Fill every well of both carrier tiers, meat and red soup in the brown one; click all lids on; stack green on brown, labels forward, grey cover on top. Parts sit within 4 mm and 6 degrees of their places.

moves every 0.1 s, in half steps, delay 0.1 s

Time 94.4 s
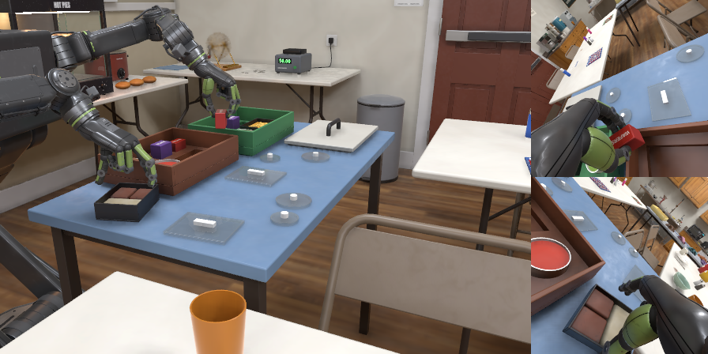C520 R427586490505600499599495485096t515488623i524605625m506606625r490540566l479539559e361537427 L471569569500600500400500504022t515471624i524435625m506435625r490458556l478459551e420515642

hold
L498498502500500500500
R498496502 L498494500
hold
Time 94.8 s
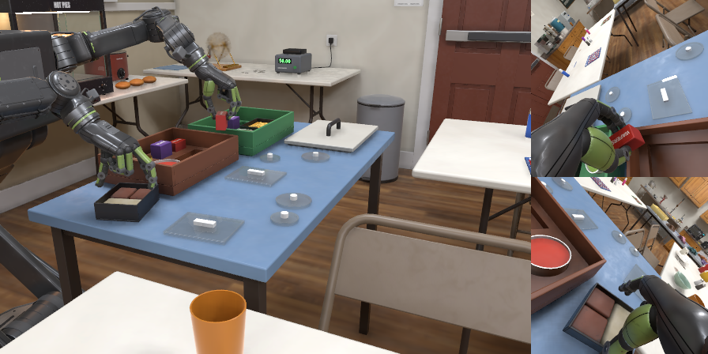C520 R427586490505600499599495485096t515488623i524605625m506606625r490540566l479539559e361537427 L472570569499600500400499504022t515471624i524435625m506435625r490458556l478459551e419515643

hold
R498500498
L498498498
hold
hold
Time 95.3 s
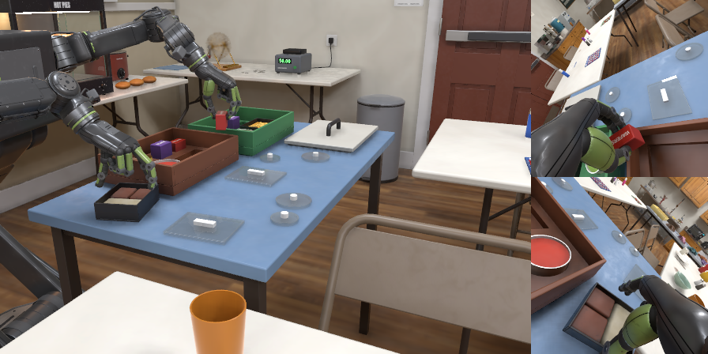C520 R427587490505600499599495485096t515488623i524605625m506606625r490540566l479539559e361537427 L472570569499600500400499504022t515471624i524435625m506435625r490458556l478459551e419515643

hold
R500512500
R502524498
R500528498
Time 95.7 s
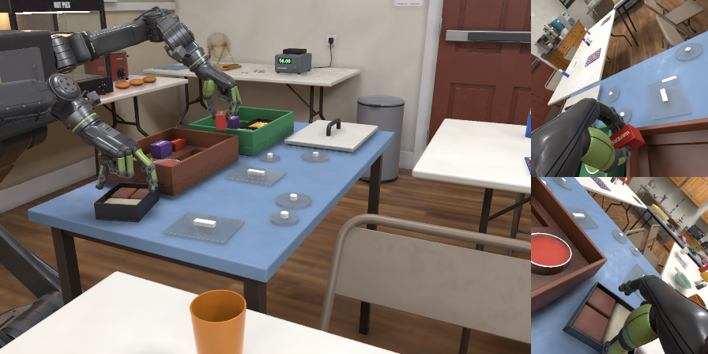C520 R427589490505600499599495485096t515488623i524605625m506606625r490540566l479539559e361538427 L472570569499600500400499504022t515471624i524435625m506435625r490458556l478459551e419515643

R498524498
R498514500
hold
hold
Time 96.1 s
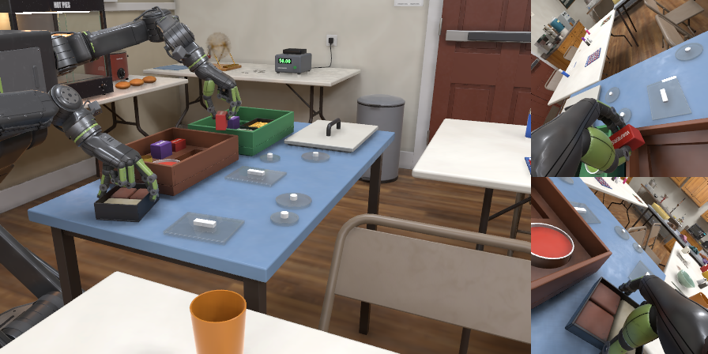C520 R427593489505600499599495485096t515488623i524605625m506606625r490540566l479539559e361540427 L472570569499600500400499504022t515471624i524435625m506435625r490458556l478459551e419515643

hold
Rt500508502i500495501m500495500 Lt503475492i498514496m500512495r500499500l500499500
Ri500495501 Lt504468487i497517494m499516493
Ri500498500m500495500 Lt504467487
Rt500501501i500502500m500495500 Li497517494m499516493
Rm500495500 L498498500
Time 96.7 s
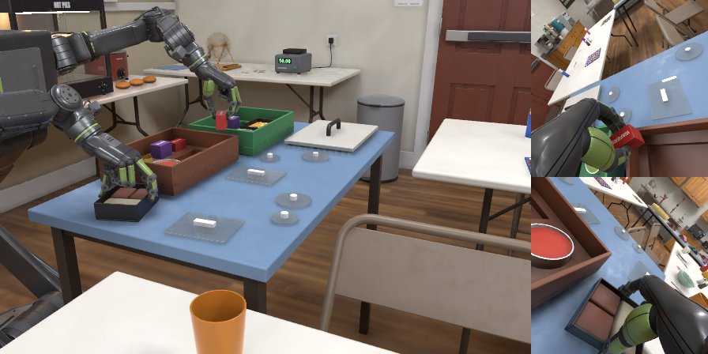C520 R427593490505600499599495485095t515491623i523602626m506601625r490540566l479539559e361540427 L472570569499600500400499504020t515471624i523435625m506435625r490457556l478458551e419515643

Rm500499500
Rt500513503i500495502m500494501r500500499l500500499
Rt500527503i499488503m500487500r500500497l500500497
Rt500538502i499482503m500481499
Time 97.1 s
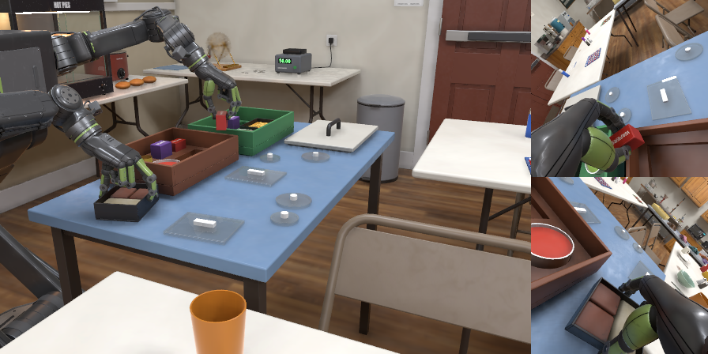C520 R427593490505600499599495485095t515492624i524603625m506599625r490540566l479539559e361541427 L472570569499600500400499504020t515471624i523435625m506435625r490457556l478458551e420515643

Ri499483503r500500497
R500486500500502500500i499482503m500479499r500500497l501501498 L499494508500504498500
R500464500l501501498 L500488520500508498500
R502432504r500500497l501501498 L500484540500514500500
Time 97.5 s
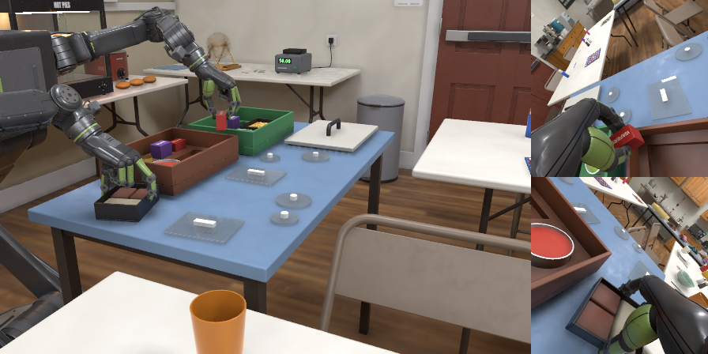C520 R427592489505600499599495484088t515497626i523601626m507599625r490540562l479539556e361540427 L472570569500600500400500505020t515471624i523435625m506435625r490457556l478458551e419515643

R503404506500502500500t501533501l500500498 L498486562500522500500
R516396522498508500500r500501497l500500498 L500490580500530500500
R540408542498520500500 L503496593500534500500
R560434560500530500500m499479499r500501498l500501498 L504502593498532500500
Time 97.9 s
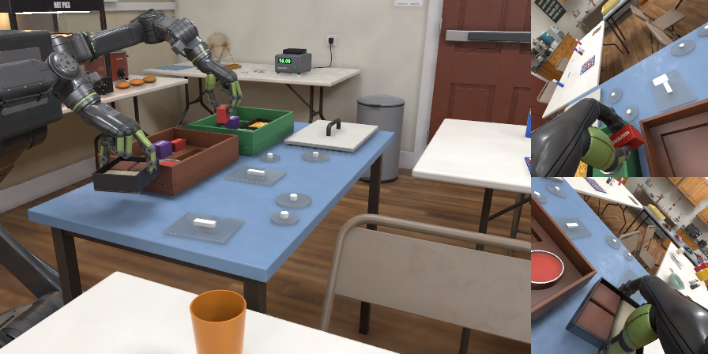C520 R429575491505600499598495482088t515497626i523601626m507599625r490540559l479540553e365532429 L472567582500600501402500521020t515471624i523435625m506435625r490457556l478458551e411518655

R573460572500534498500 L504508581498528500500
R564484563498530498500 L502510561500524498500
R544502543498522500500r500501499l500501499 L498510540502516498500
R522508520500514498500 L496508520502508500500
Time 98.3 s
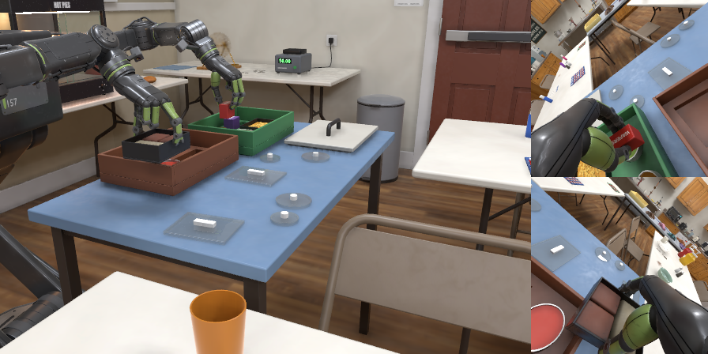C520 R443566505504600498591495460088t515497626i523601626m506599625r490541557l478541552e385526447 L474569599500600499409501541020t515471624i523435625m506435625r490457556l478458551e400524667

R506504505 Lt503467487
hold
hold
hold
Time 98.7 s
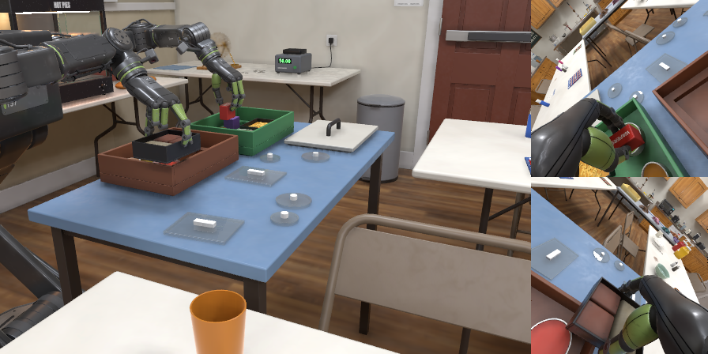C520 R446568508505600498589495454088t515497626i523601626m506599625r490542556l478542551e389526451 L473571602500600500411500545020t515471624i523435625m506435625r490457556l478458551e399525668

Rt500532501i500482503m500479499r499501499 B500503500
B499511500
R498496502 B498523500
B497535501
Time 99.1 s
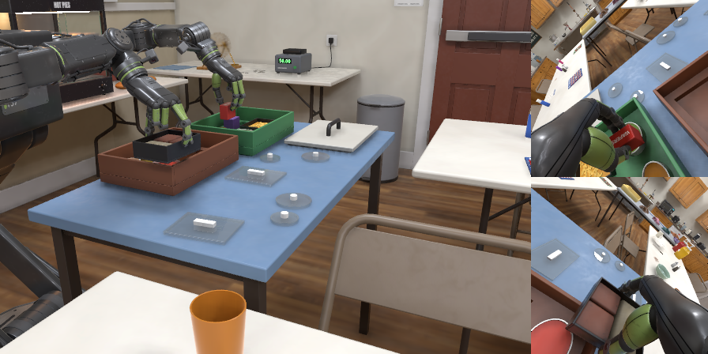C520 R447568509505600498589495454088t515497625i524600626m506599625r490543556l478542551e389526453 L474570603500600501411500545020t515471624i523435625m506435625r490457556l478458551e399525670

B496544502
B496551502
B496554501
B496554501
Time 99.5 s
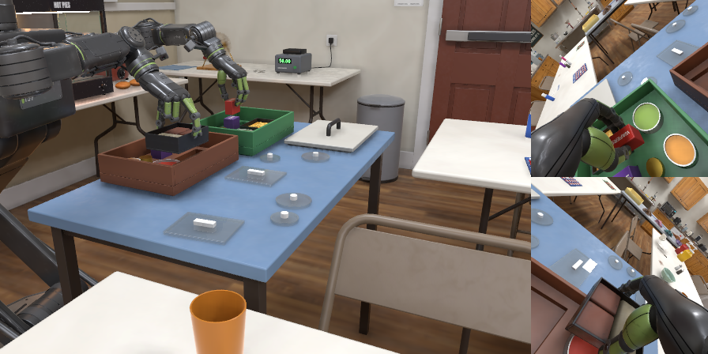C520 R450568528505600498589495455088t515497625i524600626m506599625r490543556l478542551e393526472 L476571622500600500410500544020t515471624i523435625m506435625r490457556l478458551e401525688

B496552501
R496496496500500500500 B496547501
B496539501
Lt502468487i499517494 B497529501
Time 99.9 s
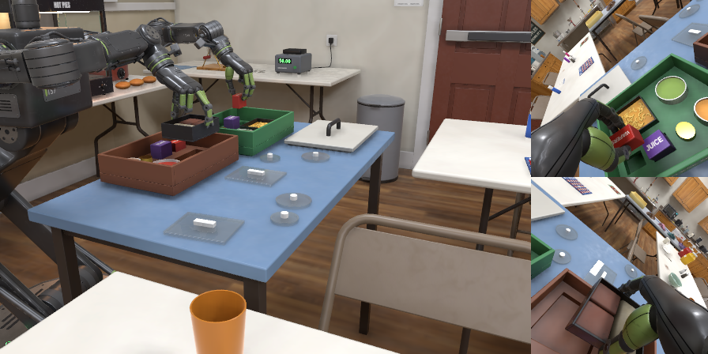C520 R454568551505600497589495455088t515497625i524600626m506599625r490543556l478542551e397526494 L481571646500600500410500544020t515471624i523435625m506435625r490457556l478458551e405525711

B499518501
hold
hold
hold
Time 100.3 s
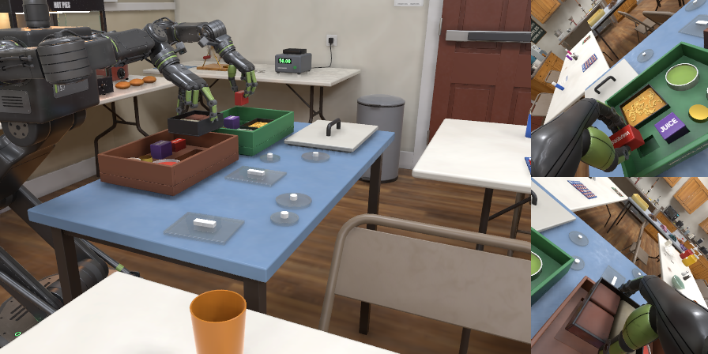C520 R456567560505600497589495455088t515497625i524600626m506599625r490543556l478542551e398526502 L482571655500600500410500544020t514471624i524436625m507435625r490457556l478458551e407525719

hold
hold
hold
hold
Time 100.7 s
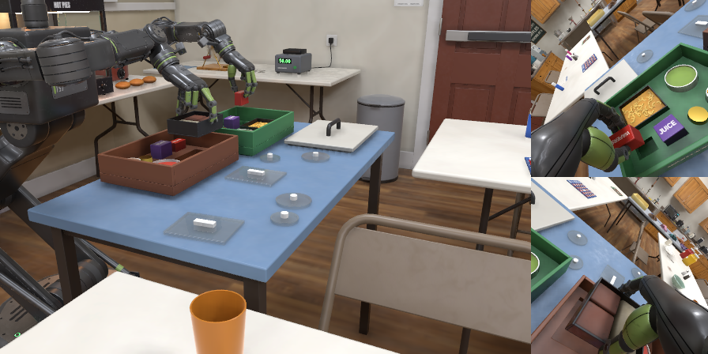C520 R456568560505600498589495455088t515497625i524600626m506599625r490543556l478542551e399526502 L482571654500600500410500544020t514471624i524436625m507435625r490457556l478458551e406525719

hold
R494512497 L497510494500498500500
R492528497 L497526492t504467486
R492546497 L499542494500498502500
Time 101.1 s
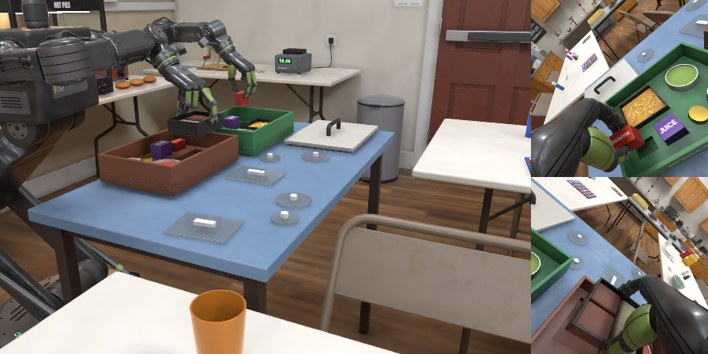C520 R455569560505600498589495455088t515497625i524600626m506599625r490543556l478542551e399527502 L482572654500600500410500543020t514471624i524436625m507435625r490457556l478458551e406526719

R496552498 L498550498
R496546500 L498544500500498500500
R496530500 L496530498
R496514500 L496514498
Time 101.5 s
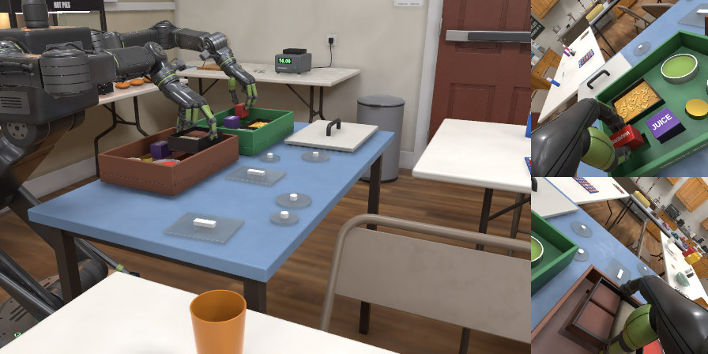C520 R455580560505600497589495455088t515497625i524600626m506598625r490543556l478542551e399532502 L482582653499600500409499542020t514471624i524436625m507435625r490457556l478458551e407528719

Rt500531501i499482503
hold
L498496500
hold
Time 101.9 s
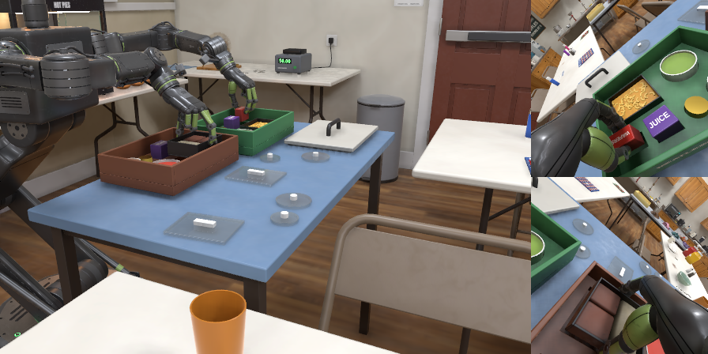C520 R455582560505600497589495455088t515496625i524599626m506598626r490543556l478542551e399534502 L481584653499600500409499542020t514471624i524436625m507435625r490457556l478458551e407529719

R498496498496500496500 L498498502
R498500498491500493500 L498500504498498500500
R498508498491500493500 L498504504
R498516500494500495500 L498506500t505467486m499517492
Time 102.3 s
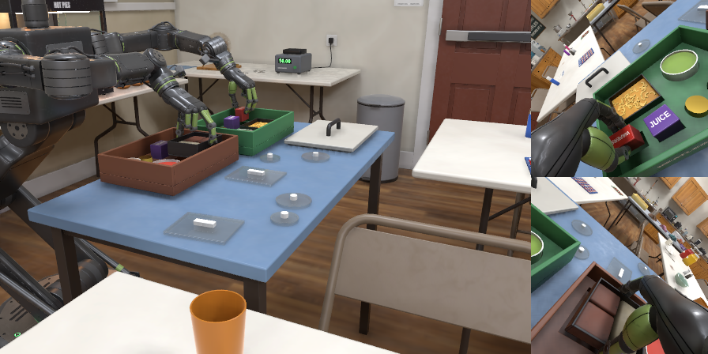C520 R455582559507600494589491455088t515496625i524599626m506597626r490543556l478542551e399534502 L482584653499600499409500541020t514471624i524436625m507435625r490457556l478458551e407529719

R498514500 L498510498
R498506500 L498516498
R495498506 L498524498
R493498511 L496528498
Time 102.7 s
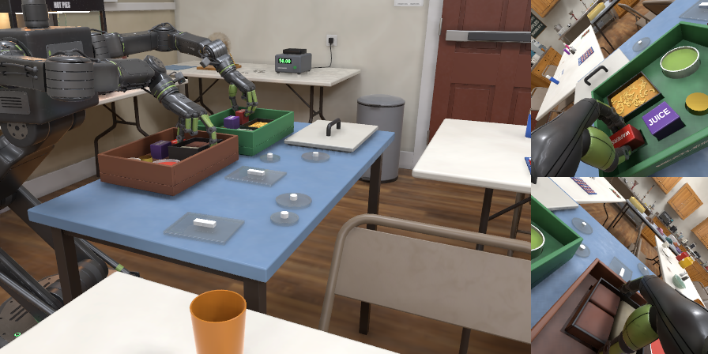C520 R455585560509599492589488456088t515496625i524599626m506597626r490543556l478542551e400535503 L482587654499600499409500541020t515471624i524435625m507435625r490457556l478458551e407530719

R495500510502500500500 L498518500
R496506502504500502500
R499518494510500505500
R501528490512498505500
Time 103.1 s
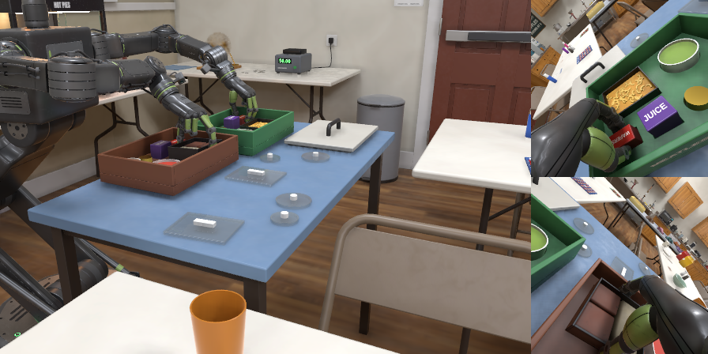C520 R455586561509599493589489455088t514496625i523599626m506598626r490543556l478542551e400536504 L482592654499600499409500541020t515471624i524436625m507435625r490457556l478458551e407531719

R499518492508498505500
R498502496
hold
hold
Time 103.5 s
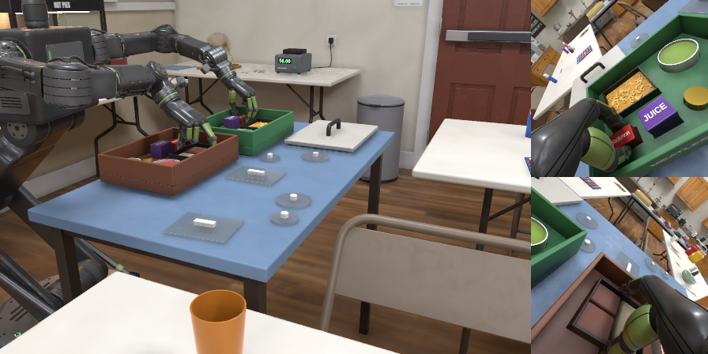C520 R455590560506600498589494455088t514496625i523599626m506598626r490543556l478542551e398538502 L482592654499600499409500541020t515471624i524436625m507435625r490457556l478458551e407531719

Rt501516502i499492502m500490500 Lt502483495i499509498m499509497
Rt501500500i500499500m500499500 L498496498t501500500i500501500m500501500
Rt500498500i500502500m500502500 Lt500502500i500498500m500498500
R496496498t500499500m500503500 L496494498t500504500i500496500m500496500
R496494500 L496492500t500505500i500493500m500493500r500501502l500501501
R498486498i500501500 L498486500r500500504l501502505
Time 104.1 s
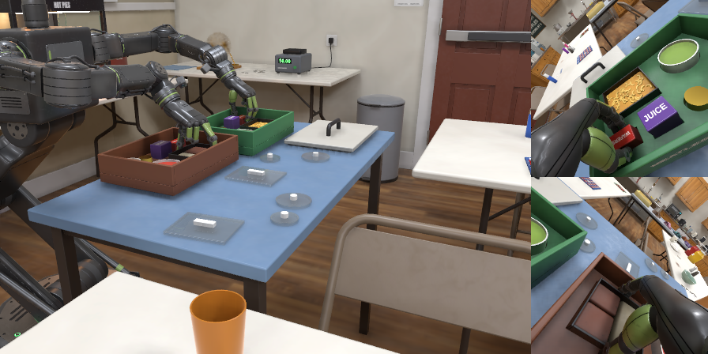C520 R455590560506600498589494455093t515492624i523601626m506600626r490543556l478542551e398538502 L482591654499600499409500541026t515474625i524433626m507433625r490457556l478458551e407531719

R498468498 L498472496i499498500m499498500r500502506l501501503
R500450496500502500500i500499500 L503456490t500501500r500501503l501501505
R509440489t500499500m500502500r500499502l500499501 L517444468500496498500r500500502l501501504
R525438476500504500500i500501500m500503500r500498504l500498504 L536444441500492498500t500499500r500500502e553468453
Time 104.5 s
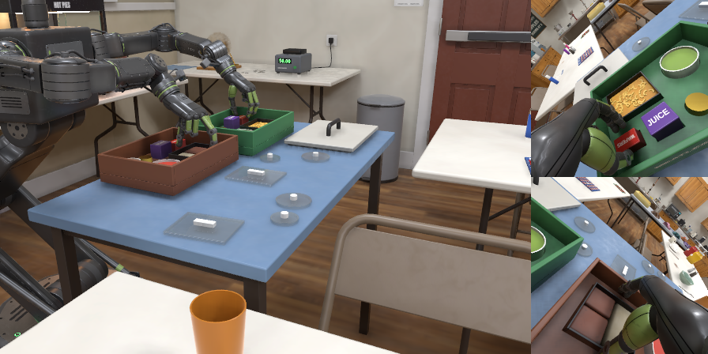C520 R455584560506600498589494455093t515493625i523602626m506601626r490543556l478542551e398535502 L482586653499600499409500541034t515478625i524429626m506428626r490459561l478460555e408529719

R552450449502510502500t500498500l501497504 L551454419500490500500l500501502
R576464425502514502500i500502500r500499506l501499505 L560464406502488500500r500500502l500500502
R589480415502516502500t500498500 L563476400502488500500r500500502l500500501
R591494413502516502500r500500504l500500503 L563484400500488498500
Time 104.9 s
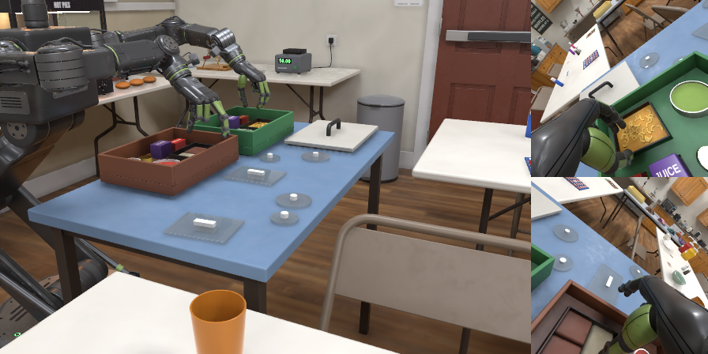C520 R466574550504600499586496449096t515491624i523603625m506603626r490541560l478539555e397529500 L493576637499600499406500534033t515477625i523429626m506429626r490459564l478461559e421523705

R591508415500516502500 L563492400500488498500r500501501
R589522417500516502500i500502499r500500502l500500502 L562496402500488498500r500501501
R580542426500516500500 L558504405500488498500
R565556436500512498500r500500502 L553512415500488496500
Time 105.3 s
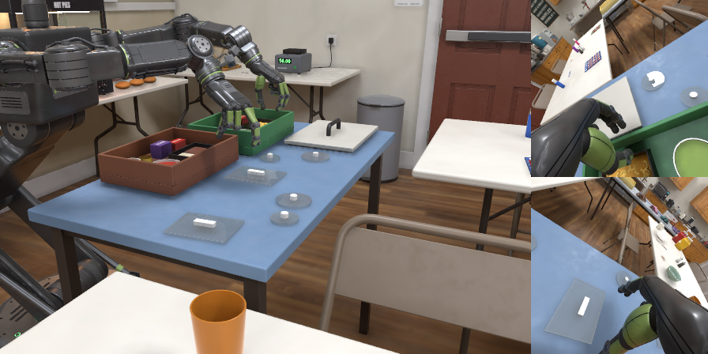C520 R486575531500600500579500439096t515490623i523601626m506603626r490541564l478539558e401530505 L507575615499600499403499526033t515477625i523429626m506429626r490459565l478461560e435521682

R540556460500508498500l501500501 L538518440500492496500
R518546482 L522518466500496498500
R502526498 L509512487500498498500
hold
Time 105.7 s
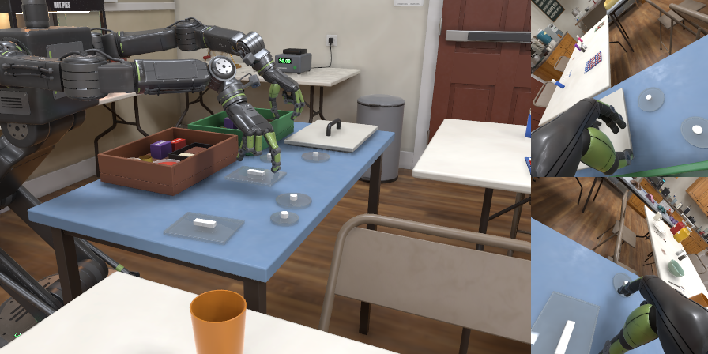C520 R496586522499600501575501434096t515490623i523599626m506603626r490541566l479539559e405536512 L515578601500600500402500520033t515477625i523429626m506429626r490460566l478461560e439524663

hold
hold
L498498502
hold
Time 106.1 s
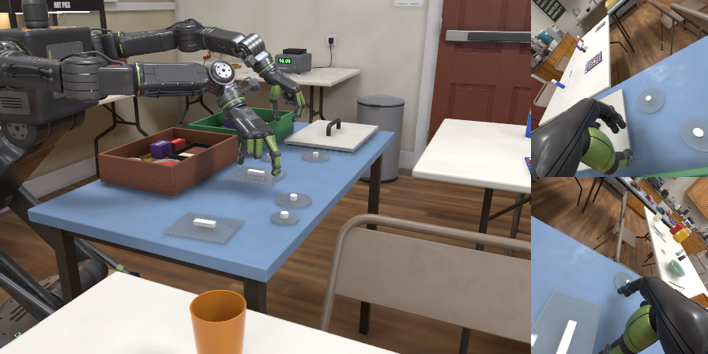C520 R497588522500600500575500434096t515490624i523599626m506603626r490541566l479539560e405537512 L516579600500600500402500520033t515477625i523429626m506429626r490460566l478461560e439524662

hold
L496496504
hold
R498498500 L498498502
hold
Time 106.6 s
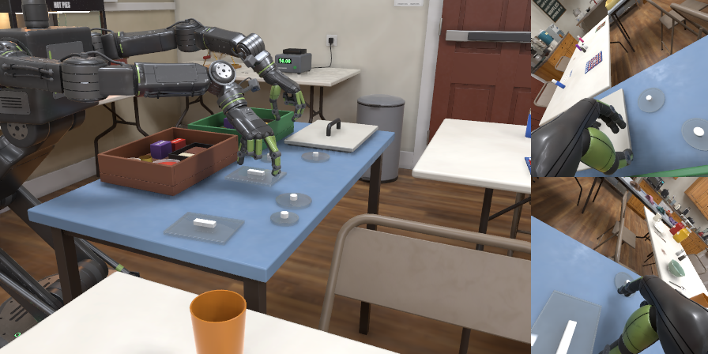C520 R497588522500600500575500434096t515490623i523599626m506603626r490541566l479539560e405537512 L516579601500600500402500519033t515477625i523429626m506429626r490460566l478461560e439524663

hold
B503497500
B513490500
B526481499
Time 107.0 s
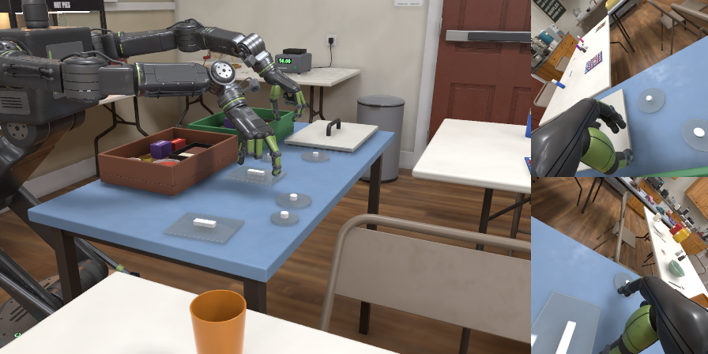C520 R497588521500600500575500434096t515490623i523599626m506603626r490541566l479539560e405537511 L516579601500600500402500520033t515477625i523429626m506429626r490460566l478461560e440524662

B536473499
B540469499
B538470499
B531476499
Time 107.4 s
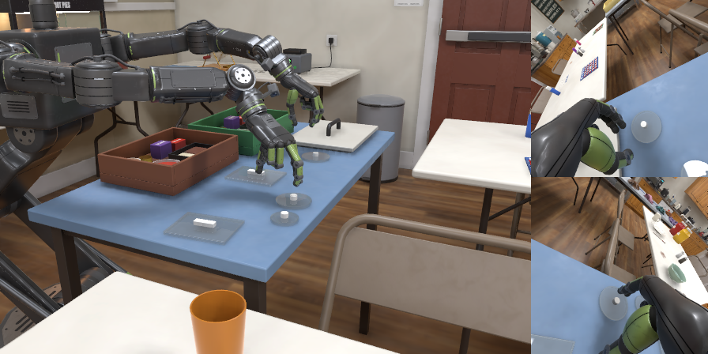C520 R510589504500600501575500434096t515490623i523599626m506603626r490541566l479539560e416537498 L530580583500600500402500520033t515477625i523429626m506429626r490460566l478461560e451525648

B519486499
hold
R493490511498500500500
hold
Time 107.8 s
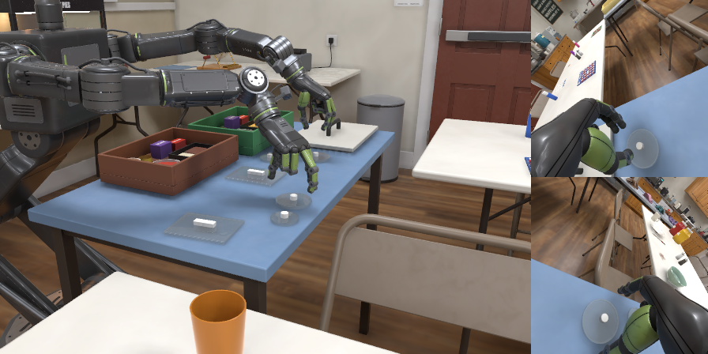C520 R515588497500600500575500434096t515490623i523599626m506603626r490541566l479539560e422536488 L535579577500600500402500520033t515477625i523429626m506429626r490460566l478461560e458524640

hold
hold
hold
hold
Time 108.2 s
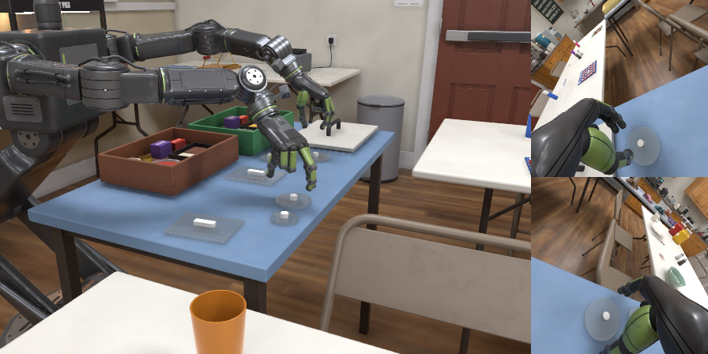C520 R514589498500600500575500433096t515490623i523599626m506603626r490541566l479539560e422537489 L534580577500600500402500520033t515477625i523429626m506429626r490460566l478461560e458525639

hold
hold
hold
Rt500513501i501495499m500492499 L502508500t500496499i500502499m500502499
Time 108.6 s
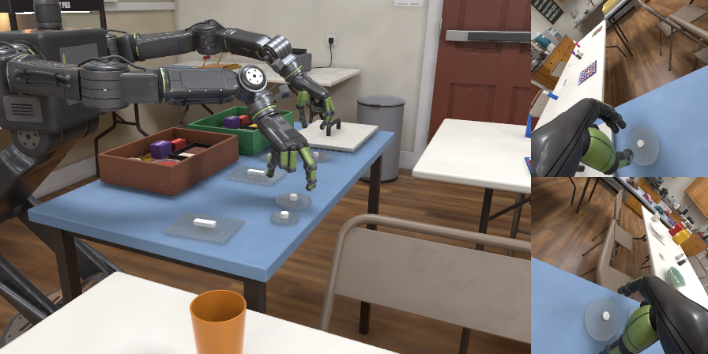C520 R514588498500600500575500434096t515490623i523599626m506603626r490541566l479539560e422537489 L534579577500600500402500520033t515477625i523429626m506429626r490460566l478461560e458524639

R498498500500502500500t500515501i501493499m500489499 L506522499t501486497i500507499m500507498r500500499l501500499
R498498502500500500500t500514501m500489500 L504538498t500494499i500503499m500503499r500500501l501500500
R498498502500498500500t500511500i500491499m500488500 L502546500t501485496i499508499m500507498r500500498l500500498
Rt500512500i500488500m500488500 L500548502t500499500i500501500m500501500r500500501l500500501
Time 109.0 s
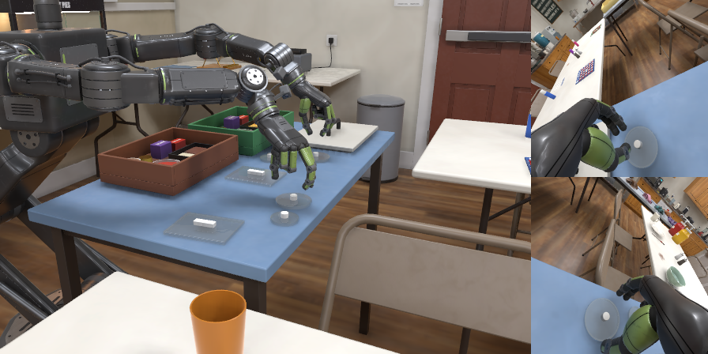C520 R514588498500600500575500434072t515505625i524592625m506592625r490541566l479539560e423537489 L535586577500600500402500520019t516468623i523434625m506433624r490460566l479461559e458527638

R498500500500502500500t500512500i500488500m500488500 L498546500t499507502i500498501m500499501
R502512502t500510500i500488500m500488500 L498540500i501496501
R506526505500498500500t500509500i500488500m500488500 L498532500
R506534505t500509500i500488500m500489500 L498526502
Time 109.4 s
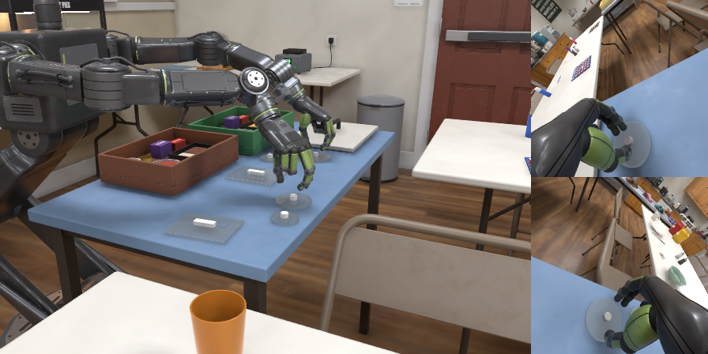C520 R515591498500600500574500433043t515518625i524577625m506577625r490541566l479539560e423537490 L536596577500600500402500520024t515473624i524433625m506433625r490460566l479461560e459532637

R500532502t501506498i499497499m500497499r500500499l500500499 L498520500
R496518500t500502500i500496500m500496500l500499500 L498510500
R498504500t501507498i500496499m500496499l500500499
Rt501518495i499489498m500490497r500500497l500500498
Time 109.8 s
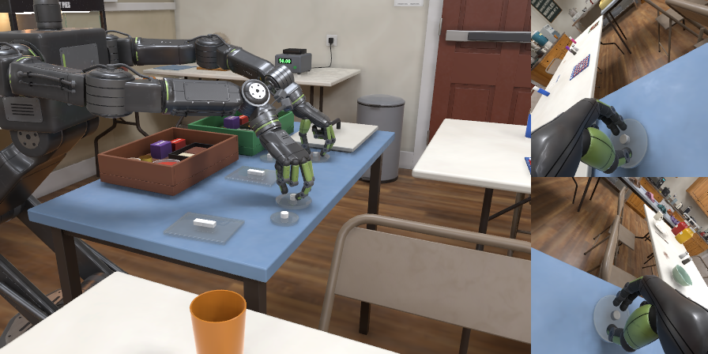C520 R516596499500600500575500434029t515525624i524569625m506569625r490541566l479539559e423540491 L536599577500600500402500520026t514474625i524433625m506433625r490460566l479461560e459534637

Rt500503500i500499500m500498500r500499500l501500500
Rt499498502i500499501m500498501r500500501l500500501 Lt501493500i500505500m500504500
Rt499495503i501500501m500499502r500500502
Rt500500501i500497501m500497501l500500501 Li500505500m500504500
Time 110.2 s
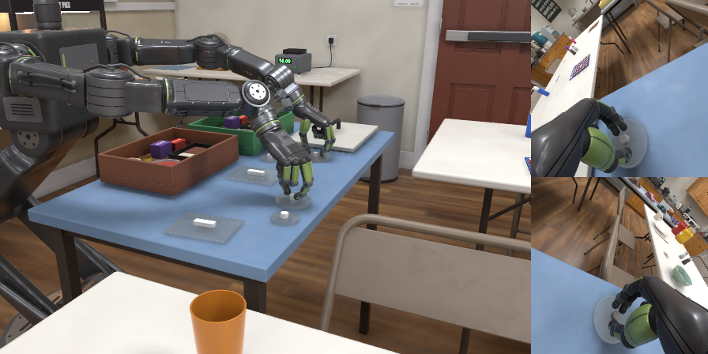C520 R516596499500600500575500434018t515531624i523565625m506564625r490540566l479539559e424541492 L536599577500600500402500520023t514473625i524435625m506435625r490460566l479461560e459535636

R498498500t500504500i500496500m500496500 Lt501492499i500505500m500504500
Rt500505500i500496500m500495500 L498506502t501493499i500505500m500504500
Ri500494500m500495500 Lt501492499i499500500m500504500
Rt500502500m500498500 Lm501500500
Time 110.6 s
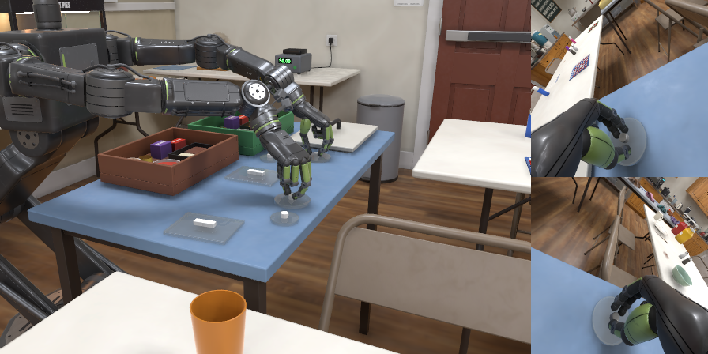C520 R516596499500600500575500434011t515534624i524560625m506559625r490540566l479539560e424541492 L536599577500600500402500520015t514469625i524439626m506439625r490460566l479461560e459535636

Rt500499500i500495500m500501500 Lt501492499m500499500
Ri500494500
Rt500505499i500498499m500497499 Lt501492499i500501500
Rt501514496i499496498m500493498r500500498l500500498
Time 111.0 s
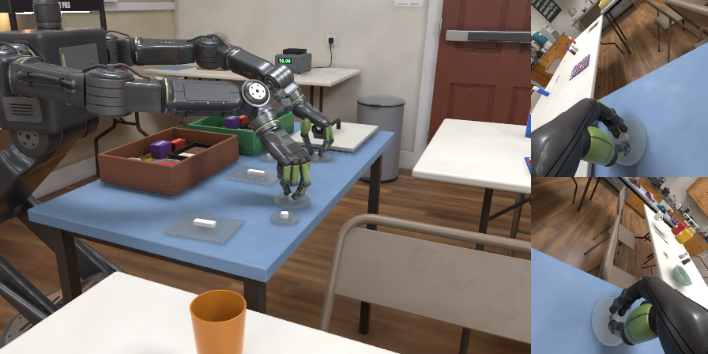C520 R516596499500600500575500434009t515533625i524555626m506560626r490540566l479539560e424541492 L536599577500600500402500520013t515466625i523437626m506438625r490460566l479461560e459535636

Rt501515496r500500497l501500497 Lt500493500
Rt501511497 Lt500494500
Ri499496498m499494497r500500497l501501497 Lt501495498i500503499m500502499
Rt501506498i499497499m499496498r500500497 Lt501488495i499507498m500506498r500500498l500500498
